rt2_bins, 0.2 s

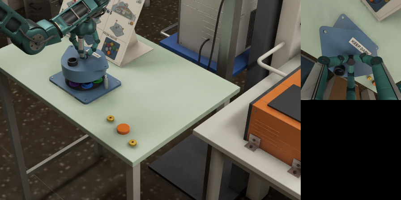R 502 163 1004, 0 0 -100, 42 -91 0, 16, tips 0 -16 150, 14 8 150, -14 8 150. Base. Camera -87 -1269 1979, 41 68 -61, 86 -51 1

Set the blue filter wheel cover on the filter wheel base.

0 128 128 117 127 131 130 253 128 128 128 128 128 128 128 128 128 128 128 128
